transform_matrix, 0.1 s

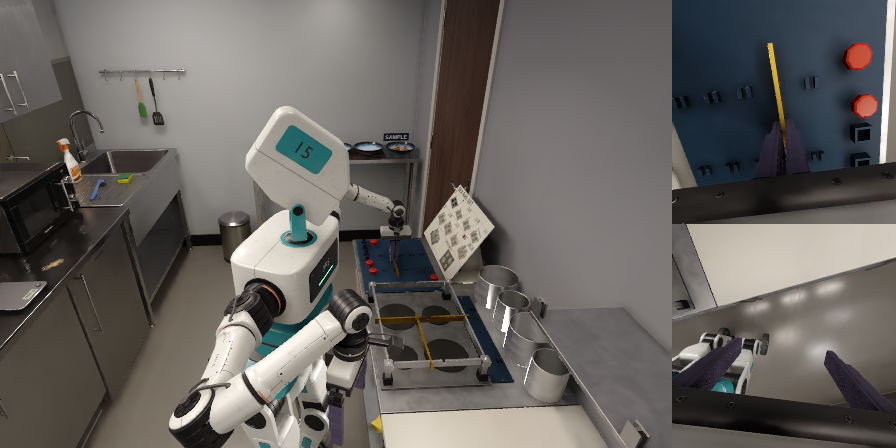R 329 -330 310, 0 0 -100, 0 -100 0, 128. L 197 693 17, 0 0 -100, -92 -40 0, 6. Base. Camera 506 -867 1046, -31 82 -47, 94 35 -1
right matrix: 1.000 0.000 0.001 0.329 0.000 -1.000 0.001 -0.330 0.001 -0.001 -1.000 0.310; gripper: 0.128
left matrix: 0.395 -0.919 -0.004 0.197 -0.919 -0.395 0.005 0.693 -0.006 0.002 -1.000 0.017; gripper: 0.006
base: 0.000 0.000 0.000

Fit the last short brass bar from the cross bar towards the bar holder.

right matrix: 1.000 0.000 0.001 0.329 0.000 -1.000 0.002 -0.330 0.001 -0.002 -1.000 0.310
left matrix: 0.396 -0.918 -0.003 0.197 -0.918 -0.396 0.005 0.693 -0.006 0.001 -1.000 0.030; gripper: 0.000
